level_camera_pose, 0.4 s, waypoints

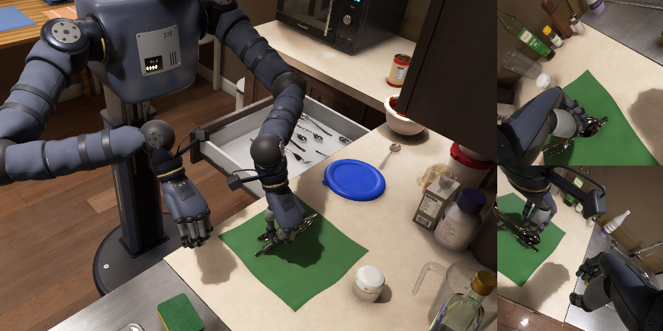R -68 718 644, 0 100 0, 66 0 -75, 34, tips 15 22 125, 21 71 126, 4 71 125, -12 72 122, -27 74 109. L 115 772 683, -10 98 14, -64 -17 75, 0, tips 15 -39 124, 22 -50 125, 4 -51 125, -12 -47 122, -27 -49 109. Base. Camera 1741, 4 63 77, 100 -7 0
R483679411500600500566500425034t500500500i500500500m500500500r500500500l500500500 L529693421490598514436483575000t500500500i500500500m500500500r500500500l500500500 B500500500

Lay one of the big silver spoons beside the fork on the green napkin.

Rr500499500 L529700421497598521430483570000t503487495i499508497m500504498 B501500500
